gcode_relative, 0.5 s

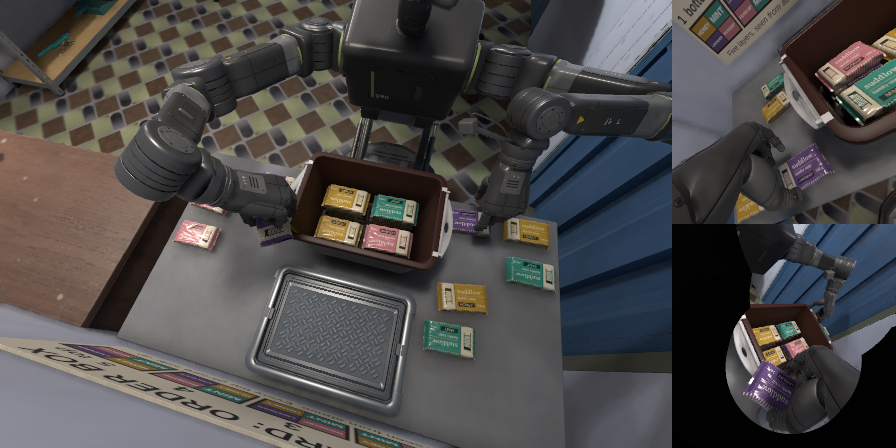R 584 -157 185, 9 -5 -99, -54 84 -9, 35, tips 15 12 124, 15 79 125, 6 45 63, -10 43 56, -22 42 51. L 413 233 76, -14 -2 -99, -99 -10 14, 38, tips 15 -10 124, 14 -83 125, 7 -43 74, -10 -40 66, -22 -39 59. Base. Camera 782 39 666, -40 -15 -90, -27 96 -4

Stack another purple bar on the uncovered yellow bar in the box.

T1 G91 G1 X-38.5 Y72.4 Z-1.2 A-6.4 B-2.9 C40.0 S20.2
T2 G91 G1 X-0.3 Y3.1 Z-7.7 A0.0 B0.0 C0.0 S38.1
